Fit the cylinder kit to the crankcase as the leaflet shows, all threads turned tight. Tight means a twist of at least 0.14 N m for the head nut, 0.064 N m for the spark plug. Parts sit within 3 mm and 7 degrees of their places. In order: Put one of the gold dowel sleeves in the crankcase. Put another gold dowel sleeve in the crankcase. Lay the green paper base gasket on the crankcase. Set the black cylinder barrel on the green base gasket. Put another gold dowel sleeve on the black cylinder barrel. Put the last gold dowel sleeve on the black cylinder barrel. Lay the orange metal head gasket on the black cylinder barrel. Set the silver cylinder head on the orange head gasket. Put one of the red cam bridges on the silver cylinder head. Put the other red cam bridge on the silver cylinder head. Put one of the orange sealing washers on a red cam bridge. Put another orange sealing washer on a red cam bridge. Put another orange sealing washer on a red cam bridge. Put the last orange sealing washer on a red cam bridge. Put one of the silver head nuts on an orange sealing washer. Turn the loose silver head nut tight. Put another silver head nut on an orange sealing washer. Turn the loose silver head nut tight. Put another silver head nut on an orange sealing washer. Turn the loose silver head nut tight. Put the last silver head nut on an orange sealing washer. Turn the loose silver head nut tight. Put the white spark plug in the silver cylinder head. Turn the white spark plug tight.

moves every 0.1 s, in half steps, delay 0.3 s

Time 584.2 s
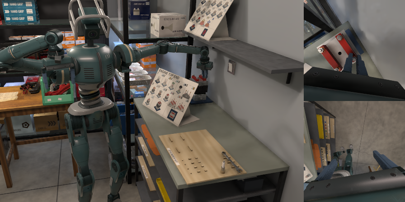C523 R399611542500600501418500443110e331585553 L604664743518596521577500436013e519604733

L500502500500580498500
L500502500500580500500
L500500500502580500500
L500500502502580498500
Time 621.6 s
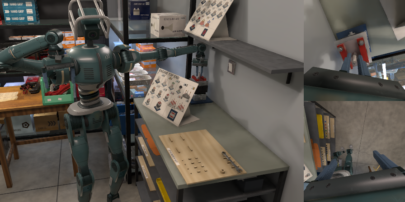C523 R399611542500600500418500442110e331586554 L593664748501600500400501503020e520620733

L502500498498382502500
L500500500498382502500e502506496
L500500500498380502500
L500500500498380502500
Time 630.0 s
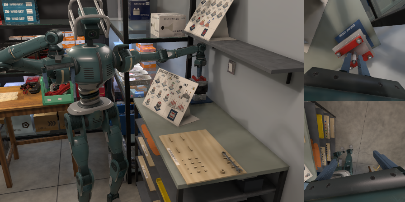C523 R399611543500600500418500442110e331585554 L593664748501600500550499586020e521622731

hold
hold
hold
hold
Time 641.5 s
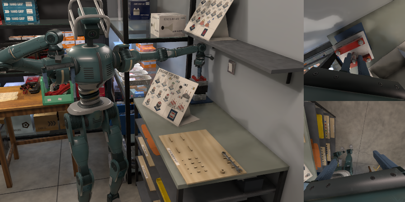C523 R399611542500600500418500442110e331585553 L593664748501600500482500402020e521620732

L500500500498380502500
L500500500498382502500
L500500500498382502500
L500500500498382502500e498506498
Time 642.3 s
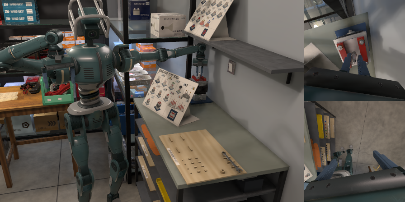C523 R399611543500600500418500442110e331585554 L593664748501600500600499501020e521621732

L500500500498408502500
L502500500498438500500
L500500500500472500500
hold
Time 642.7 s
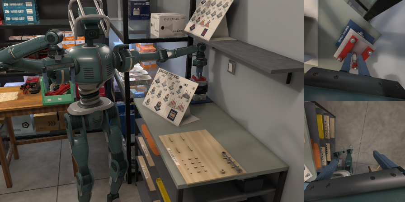C523 R399611543500600500418500442110e331585553 L593664748501600500567499574020e521622731

L500500500500500500500
hold
L500498500500500500480
hold
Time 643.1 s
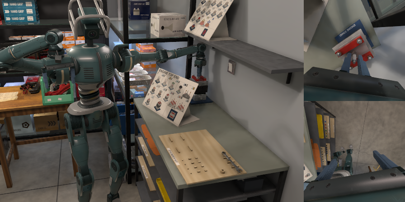C523 R399611543500600500418500442110e331585553 L593664748501600500551500586020e521622731

hold
hold
L500500500500524500500
L500500500500568498500
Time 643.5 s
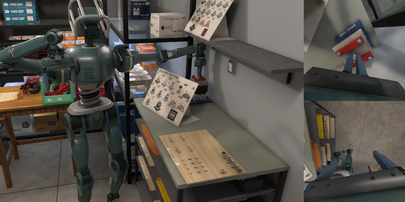C523 R399611542500600500418500442110e331585553 L593664748501600500551500586011e521622731

L500500500502600498500
L500500500502610498500
L500500500502612498500
L500500500502612498500
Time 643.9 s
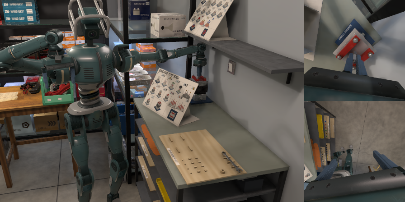C523 R399611543500600500418500442110e331585554 L593664748501600500582499557010e521622732

L500500500502612496500e500506502
L500500500502612496500
L500500498502612496500
L500500498500612496500
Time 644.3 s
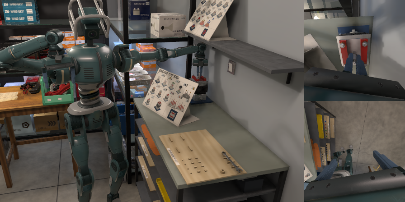C523 R399611543500600500418500442110e331585554 L593664748500600499598500478010e521621731

L500500498500612496500
L500500498500612496500
L500500498500612496500
L500500498498612496500e498508502
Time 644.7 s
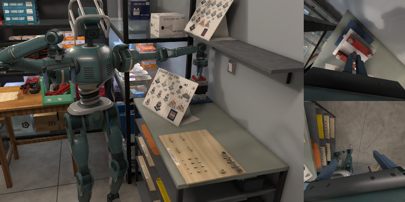C523 R399611543500600500418500442110e331585553 L593664748500600500550500413010e521620732

L500500498498610498500
L500500498500610498500
L500500498500612498500
L500500498500612498500
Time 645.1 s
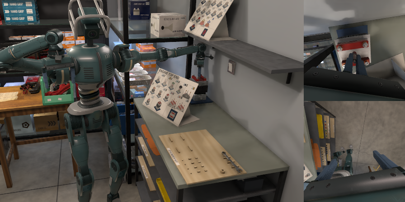C523 R399611543500600500418500442110e331585553 L593664748500600500470501405010e521620732

L500500498500612498500
L500500498500612496500
L500502498500598496500
L500500498500576498500
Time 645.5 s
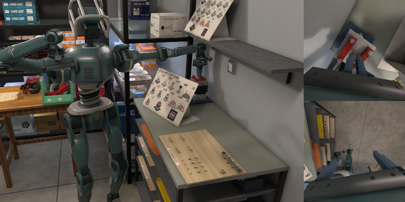C523 R399611543500600500418500442110e331585553 L593664748500600500409500458010e521619732

L500500498500560498500
L500500498500554498500e496506502
L500500498500552498500
L500500498500552496500
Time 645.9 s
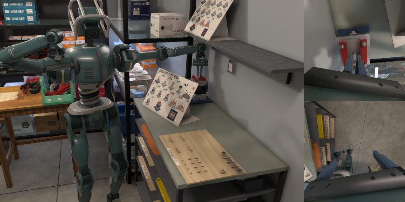C523 R399611543500600500418500442110e331585553 L593664748500600500401500517010e521618733

L500500498500544496500
L500500498500530498500
L500500498500520498500
L500500498498518498500
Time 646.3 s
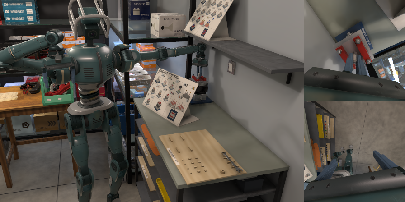C523 R399611543500600500418500442110e331585553 L593664748500600500414500551010e521619732

L500500498498518498500
L500500500500498500500
hold
hold
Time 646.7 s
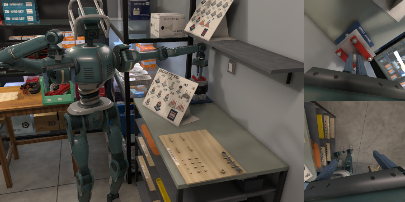C523 R399611543500600500418500442110e331585553 L593664748500600500422500562010e521618732

hold
hold
L500500500500506500500
L500500500500512500500
L500500500500516498500
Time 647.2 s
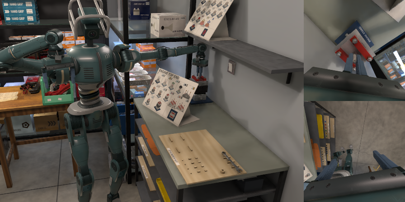C523 R399611543500600500418500442110e331585553 L593664748500600501420499560010e521618732

L500500500500518498500
hold
hold
L500500500498502500500
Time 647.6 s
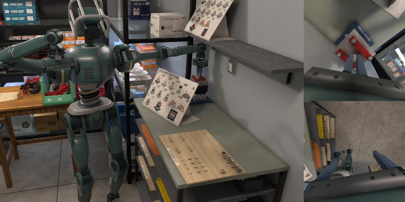C523 R399611543500600500418500442110e331585554 L593664748500600501426499567010e521618733

hold
hold
L500500500500500500510
hold
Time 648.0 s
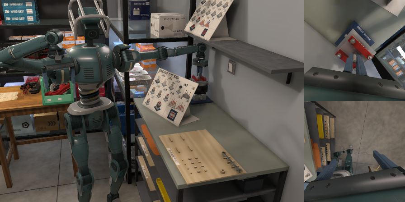C523 R399611542500600500418500442110e331585553 L593664748500600501427499569010e521618732

hold
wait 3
L500500500500492500500
L500500500500454500500
L500500500500412500500
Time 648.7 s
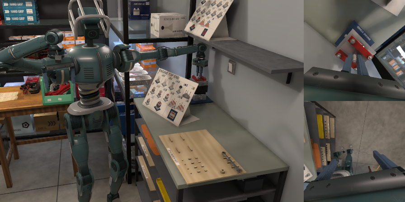C523 R399611543500600500418500442110e331585553 L593664748500600501427499569020e521618732

L500500500500392500500
L500500500500392500500
L500500500498410502500
L500500500498434502500
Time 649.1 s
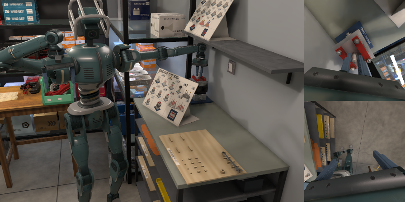C523 R399611543500600500418500442110e331585553 L593664748500600501405500532020e520618733

L500500500500466500500
hold
L500500500500498500500
hold
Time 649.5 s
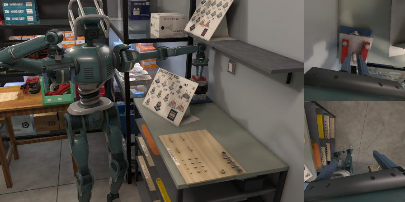C523 R399611543500600500418500442110e331585553 L593664748500600500404500473020e521618733

L500500500500500500480
hold
hold
hold
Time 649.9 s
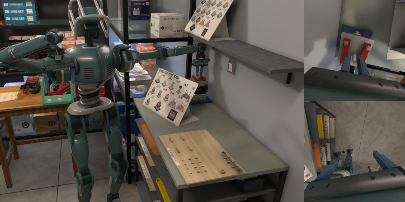C523 R399611543500600500418500442110e331585553 L593664748500600500404500471020e521618733

hold
hold
L500500500500508500500
L500500500500518500500e502506496
L500500500500528500500
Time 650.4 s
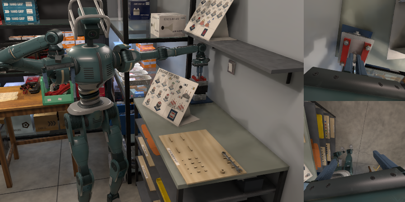C523 R399611543500600500418500442110e331585553 L593664748500600500404500471010e521618733

L500500500500530500500
L500500500500524500500
hold
hold
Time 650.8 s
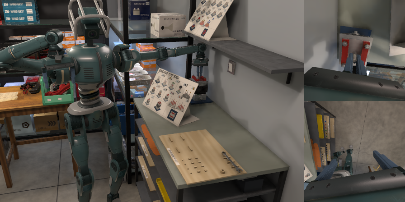C523 R399611543500600500418500442110e331585553 L593664748500600500401500488010e521618732

hold
L500500500500502500510
L500500500500502500509
hold
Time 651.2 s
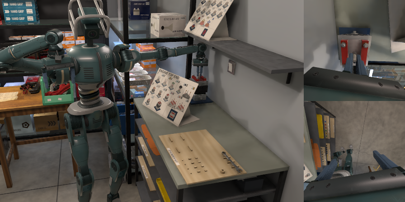C523 R399611543500600500418500442110e331585553 L593664748500600500400500493010e521618732

hold
L500492496
L501480492
L504478476
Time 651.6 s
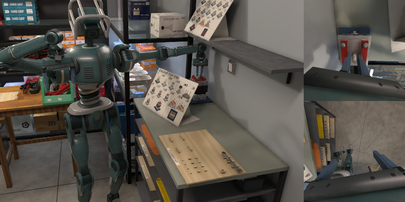C523 R399611543500600500418500442110e331585553 L593664748500600500400500494019e521618732

L508488452
L505496432500500500540
L498498424500500500540
L486498419500500500540
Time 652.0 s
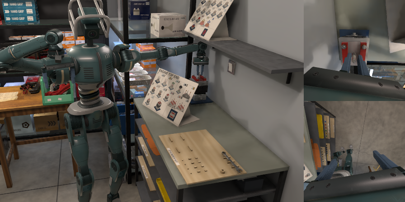C523 R399611543500600500418500442110e331585553 L594661743500600500400500494019e521618732

L476498414500500500540
L472496414500500502540
L472496418500500502540e496514502
L475498430498500500540e498510502
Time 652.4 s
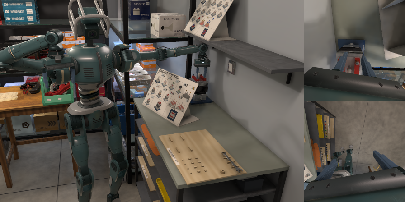C523 R399611543500600500418500442110e331585553 L592660725501600501400501494051e519620734

L482498449498500500540e500504500
L488498469500500502532
hold
L500500498498500500500
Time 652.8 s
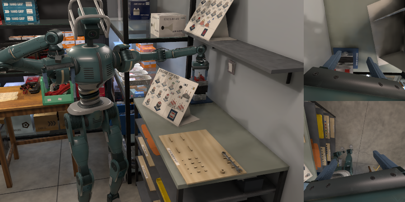C523 R399611542500600500418500442110e331585553 L587660710501600501400501494087e518622734

hold
L500500500
hold
hold
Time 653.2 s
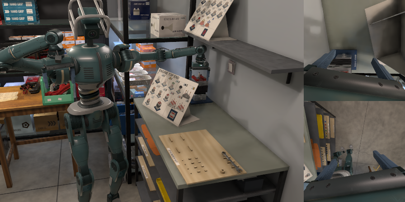C523 R399611543500600500418500442110e331585553 L586660709500600500400500494110e519622734

hold
hold
hold
hold
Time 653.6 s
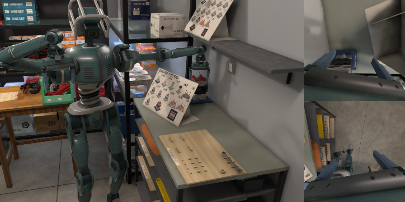C523 R399611543500600500418500442110e331585553 L586660708500600500400500494110e519622734

hold
hold
hold
hold
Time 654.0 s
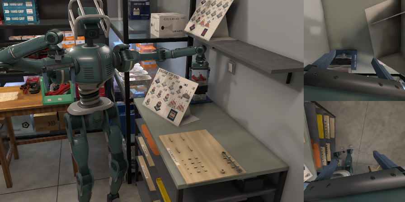C523 R399611543500600500418500442110e331585553 L586660708500600500400500494110e519622734

done
